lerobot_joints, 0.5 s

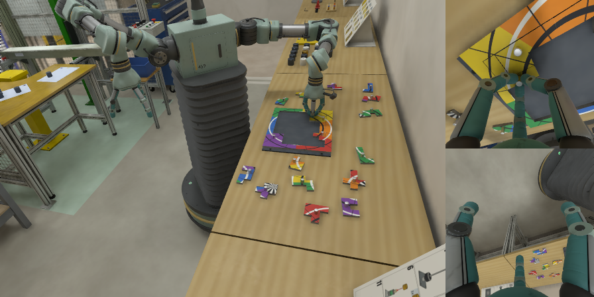R joints -10 133 9 118 -76 81 95, 361 -376 1081, 0 0 -100, 0 100 0, 142, tips 0 -82 147, 71 41 147, -71 41 147. L joints 80 70 -92 118 -128 98 -18, 397 362 849, 0 0 -100, 80 -60 0, 7, tips 0 10 146, 10 -6 146, -10 -6 146. Torso joints 336. Base. Camera 1393 -356 1578, -77 21 -60, 34 93 -11
{"right_j1.pos": -9.9, "right_j2.pos": 132.8, "right_j3.pos": 9.2, "right_j4.pos": 118.2, "right_j5.pos": -75.9, "right_j6.pos": 81.1, "right_j7.pos": 95.2, "right_grip.pos": 100, "right_thumb_x.pos": 0.0, "right_thumb_y.pos": -81.8, "right_thumb_z.pos": 146.7, "right_index_x.pos": 70.7, "right_index_y.pos": 40.8, "right_index_z.pos": 146.7, "right_middle_x.pos": -70.7, "right_middle_y.pos": 40.8, "right_middle_z.pos": 146.7, "left_j1.pos": 80.1, "left_j2.pos": 69.9, "left_j3.pos": -92.1, "left_j4.pos": 118.1, "left_j5.pos": -128.3, "left_j6.pos": 97.9, "left_j7.pos": -17.8, "left_grip.pos": 5, "left_thumb_x.pos": 0.0, "left_thumb_y.pos": 10.4, "left_thumb_z.pos": 145.8, "left_index_x.pos": 10.1, "left_index_y.pos": -5.8, "left_index_z.pos": 146.1, "left_middle_x.pos": -10.3, "left_middle_y.pos": -6.0, "left_middle_z.pos": 145.7, "t1.pos": 335.7, "forward.pos": 0.0, "left.pos": 0.0, "turn_left.pos": 0.0}

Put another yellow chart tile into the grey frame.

{"right_j1.pos": -10.0, "right_j2.pos": 132.7, "right_j3.pos": 9.2, "right_j4.pos": 118.3, "right_j5.pos": -75.9, "right_j6.pos": 81.0, "right_j7.pos": 95.3, "right_grip.pos": 100, "right_thumb_x.pos": 0.0, "right_thumb_y.pos": -81.8, "right_thumb_z.pos": 146.7, "right_index_x.pos": 70.7, "right_index_y.pos": 40.8, "right_index_z.pos": 146.8, "right_middle_x.pos": -70.7, "right_middle_y.pos": 40.8, "right_middle_z.pos": 146.8, "left_j1.pos": 82.6, "left_j2.pos": 70.4, "left_j3.pos": -92.0, "left_j4.pos": 118.8, "left_j5.pos": -127.4, "left_j6.pos": 100.3, "left_j7.pos": -18.9, "left_grip.pos": 12, "left_thumb_x.pos": 0.0, "left_thumb_y.pos": 16.1, "left_thumb_z.pos": 146.2, "left_index_x.pos": 13.9, "left_index_y.pos": -8.2, "left_index_z.pos": 146.2, "left_middle_x.pos": -14.3, "left_middle_y.pos": -8.5, "left_middle_z.pos": 146.0, "t1.pos": 336.3, "forward.pos": 0.1, "left.pos": 0.0, "turn_left.pos": 0.0}
